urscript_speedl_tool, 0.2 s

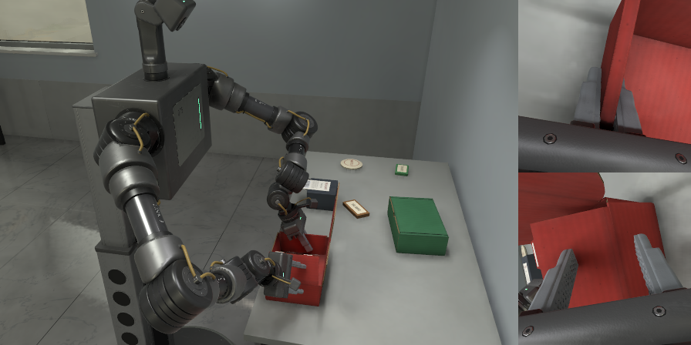R 97 826 962, 63 58 52, -15 74 -65, 56. L 149 901 1209, 48 87 -11, -21 0 -98, 9. Base. Camera 935, -1 46 89, 100 2 0

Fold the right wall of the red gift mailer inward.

speedl(in_tool([-0.039, -0.002, 0.077, -0.13, 0.01, -0.08]), a=5) # right
rq_move(111) # right
speedl(in_tool([0.000, 0.000, 0.000, 0.00, 0.00, 0.00]), a=5) # left
rq_move(255) # left
set_base([0.000, 0.000, 0.00])
